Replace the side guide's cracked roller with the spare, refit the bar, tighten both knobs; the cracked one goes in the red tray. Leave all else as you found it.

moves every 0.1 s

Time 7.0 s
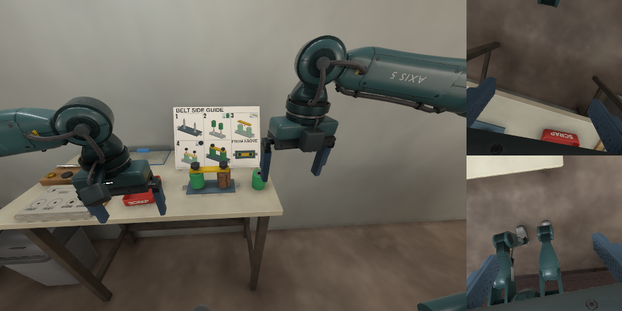C532 R533556320500600500599500517110e603513299 L445574309500600500402500483110e383522269 E490532

hold
B504499498
B515495494
B529489489
B541484484
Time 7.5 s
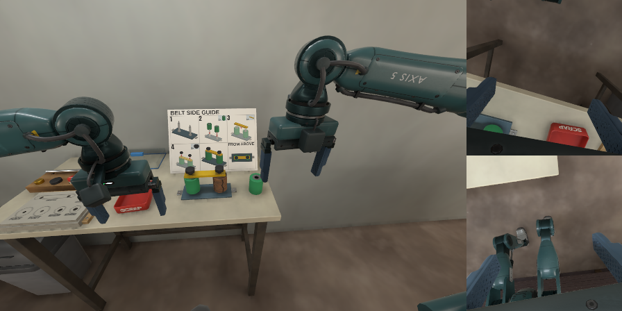C532 R533555321500600501599500517110e603513299 L445574310500600500402500483110e383522270 E490532

B549481480
B553479478
B553480479
B549482481
B540485484
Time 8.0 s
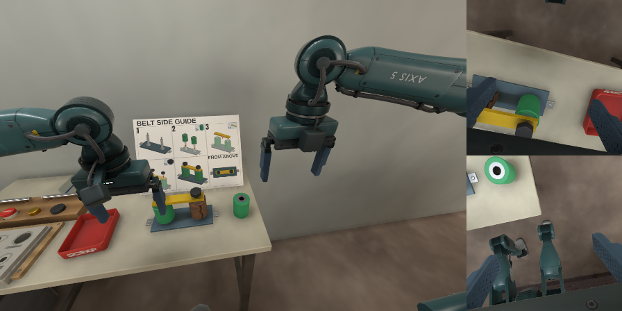C532 R533556320500600500599500517110e602513296 L445575309500600499402500483110e382521265 E490532

B528489488
B514494494
hold
hold
hold
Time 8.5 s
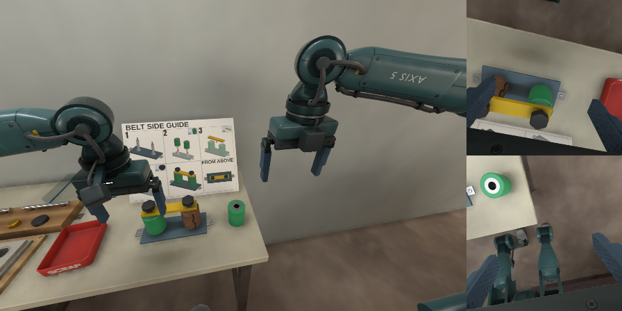C532 R533556321500600500599500517110e603513299 L445574309500600500402500483110e383522270 E490532

hold
hold
hold
hold
E510506
E535519
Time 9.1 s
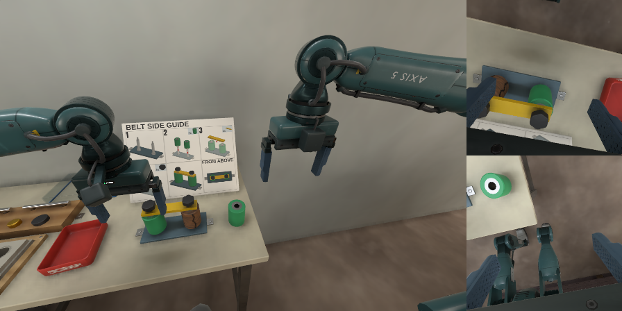C532 R533556320500600500599500517110e603513299 L445574309500600500401500483110e383522269 E490532

E565535
E586546
E587546
E565535
hold
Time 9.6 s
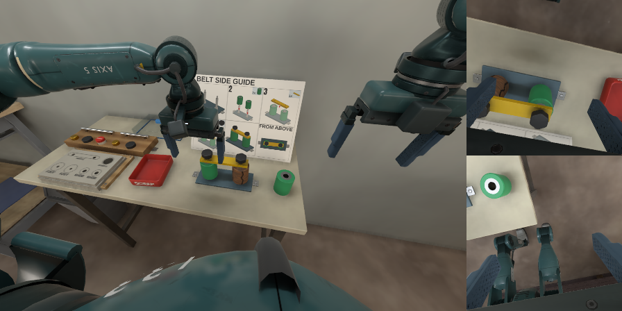C544 R566551303500600500598500478110e622509256 L480570327500600500402500522110e407517314 E513544

hold
hold
hold
hold
hold
R502500500 L500500501500500500491
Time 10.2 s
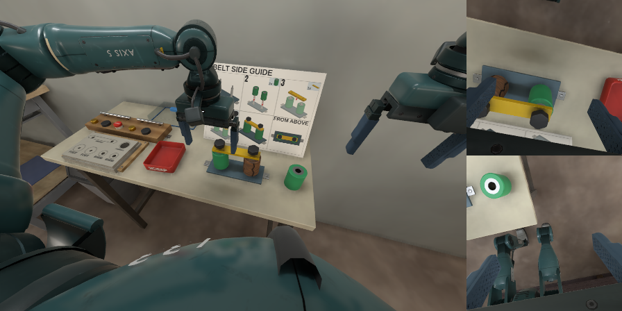C546 R570551300500600501596500473110e623508250 L486570328500600500404500527110e412517319 E516546

R509502497 L502500508
R520505494 L504500517500500500471
R532509491499500500500 L507500528
R540511489 L508501537501501500470
R535509490 L509504540
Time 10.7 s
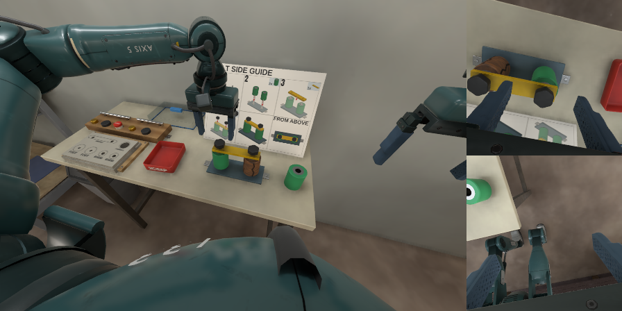C546 R584555296500600500596500473110e628514241 L488570342500600500404500528070e416518321 E516546

R525506493 L508508537500500500484
R512503497 L505511526
L503513514
L501508506
hold
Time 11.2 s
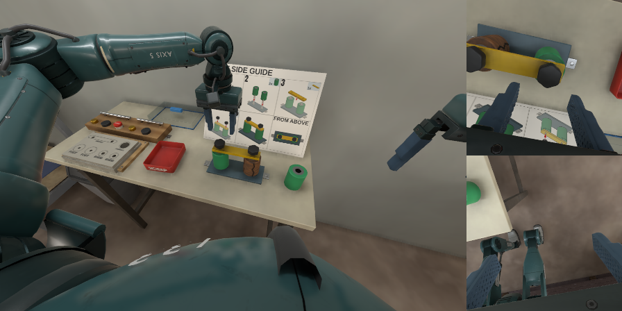C546 R589556295500600500596500473110e631517236 L491575352500600500404500527058e422521324 E516546

R500500500
hold
hold
hold
L500500499
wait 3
L498508498e497500499
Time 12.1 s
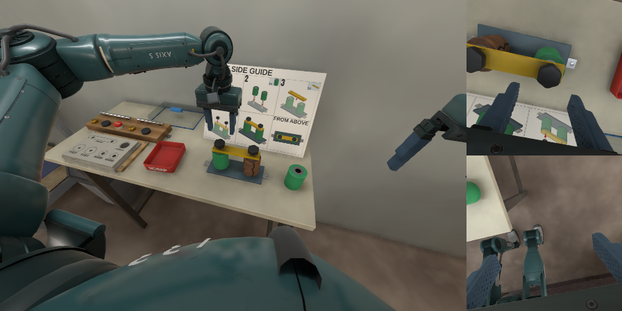C546 R589556295500600500596500473110e631517236 L491575351500600500404500527058e421521324 E516546

L496516496500500499489e493503498
L495523495500499499500
L495527496500499500489
L498523498
L499516499
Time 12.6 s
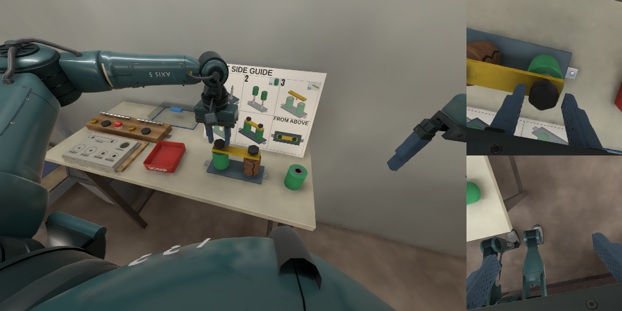C546 R589556295500600500596500473110e631517236 L489586349500600500404500527044e419525324 E516546

hold
L500502500
hold
L500500500500500500460
L500500500500500500460
L500500500500500500460
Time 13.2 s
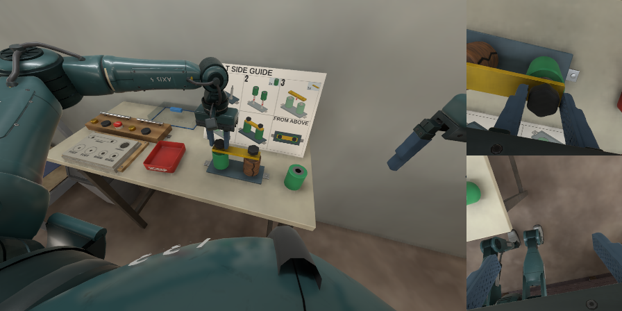C546 R589556295500600500596500473110e631517236 L489588349500600500404500527036e419526324 E516546

L499500500500499500464
hold
hold
hold
hold
L499500500500484500500
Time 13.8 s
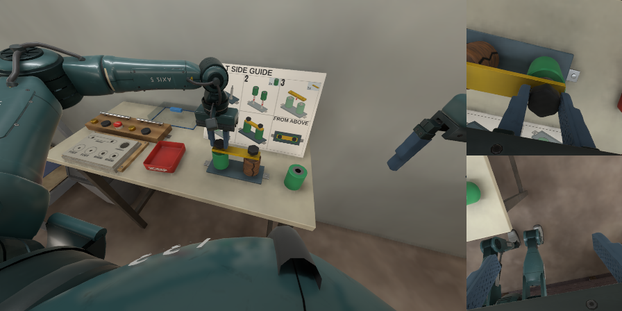C546 R589556295500600500596500473110e630517236 L489588349500600500403500524034e418526324 E516546

L499500500500467500500
L499500500500455500500
L499500500499447500500e502495500
L499500500499444500500
L499500500500444500500
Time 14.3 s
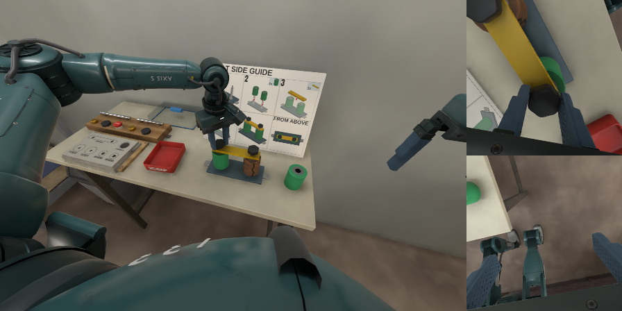C546 R589556295500600500596500473110e630517236 L489588349500600500421500438034e419525324 E516546

L499500500500444500500
L499500500500444500500e500495499
L499500500500444499500
L499500500500443499500
L499500500499444500500
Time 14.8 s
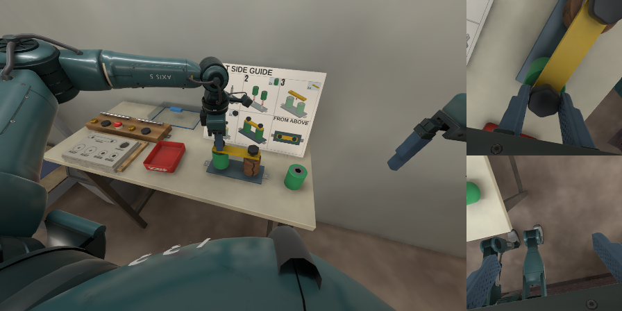C546 R589556295500600500596500473110e630517236 L489588349500600500514500401034e419523324 E516546

L499500500499444500500e500494499
L499500500499443500500
L499500500499443500500
L499500500499444499500
L499500500499445499500e500495499
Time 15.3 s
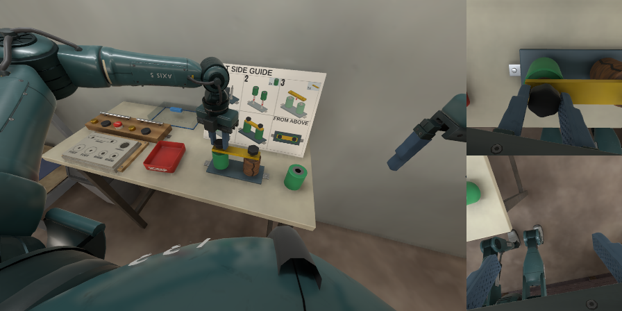C546 R589556295500600500596500473110e630517236 L489588349500600501593501462034e420521324 E516546

L499499500499444499500
L499499500499444499500
L499499500499444498500
L499498500500444498500e499493498
L499498500500444499500
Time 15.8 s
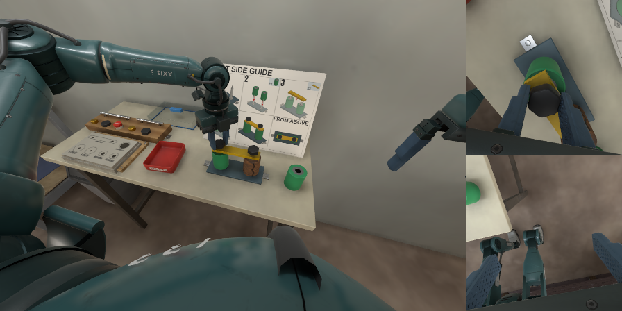C546 R589556295500600500596500473110e630518236 L489588349499600500579501561034e421518323 E516546

L499497500500445499500
L499497500500451499500
L499497500501460499500
L499497500501476500500
hold
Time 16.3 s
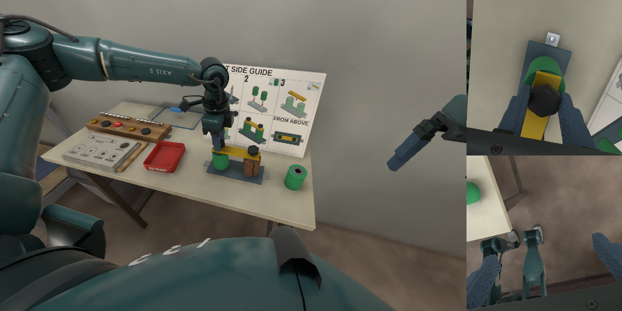C546 R589556295500600500596500473110e630517236 L489588349500600499523501597034e421517323 E516546

hold
hold
L500500500500500500500
hold
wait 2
L500500500500500500510
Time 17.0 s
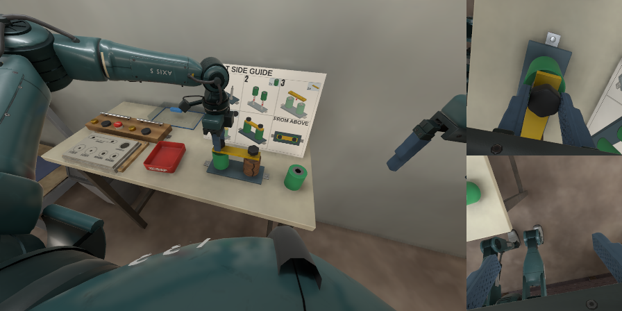C546 R589556295500600500596500473110e631518236 L489588349500600499522501597034e421517323 E516546

L500500500500500500508
hold
hold
L500499500501507500500
L499498499501523500500
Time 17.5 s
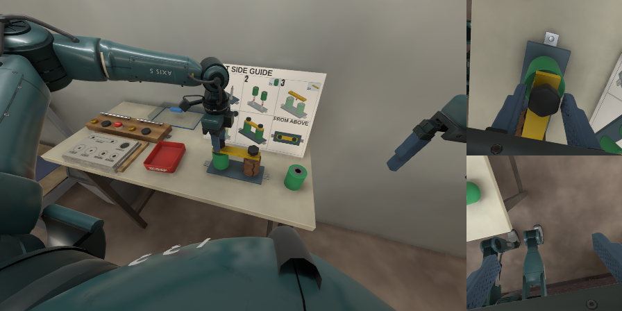C546 R589556295500600500596500473110e631518236 L489588349500600500531500595042e421517323 E516546

L499498499500539500500
L500499500500549500500
L500500501501554500500
L500500500501555500500e498503500
L500500500500555501500
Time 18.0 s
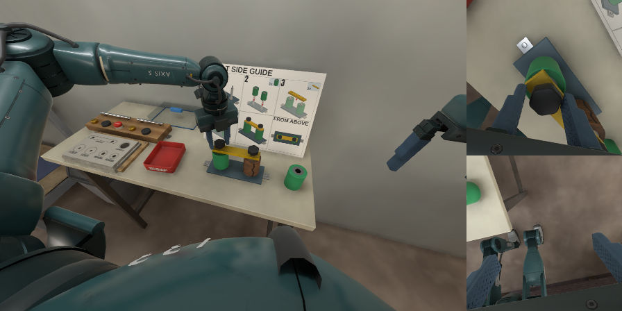C546 R589556295500600500596500473110e631518236 L488587349500600500595500531042e420519323 E516546

L500500500500555501500
L500501500500556500500
L500500500500556500500e499502500
L500500500501555500500
L501500500501555500500
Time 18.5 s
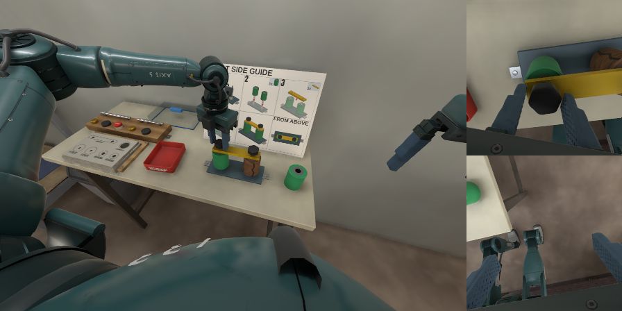C546 R589556295500600500596500473110e631518236 L489588349500600500581500441042e419521323 E516546

L500500500500556500500
L499500500500556500500
L500500500501555500500e500501500
L500501500501555500500
L501500500500555501500
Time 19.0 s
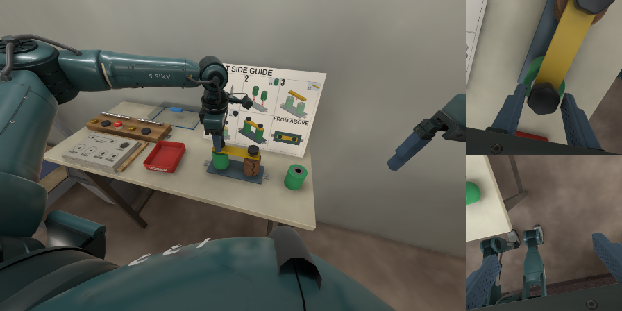C546 R589556295500600500596500473110e631517236 L488587349500600500480500402042e419523324 E516546

L500500500500555501500
L500501500500556500500
L500501500500556500500e499501500
L500500500501555500500
L500500500501555500500
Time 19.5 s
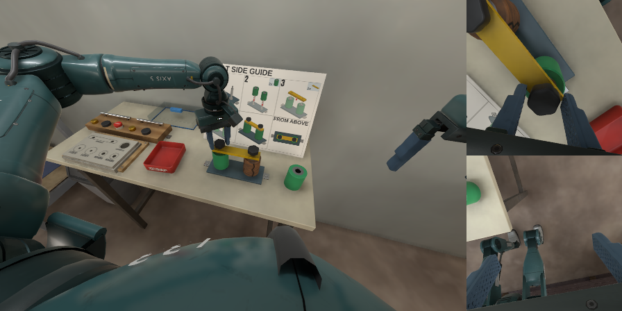C546 R589556295500600500596500473110e631517236 L489588349500600500405500468042e419525324 E516546

L500501500500555501500
L500500500500556501500
L500500500500554500500e500500500
L500500500500548500500
L500500500501537500500
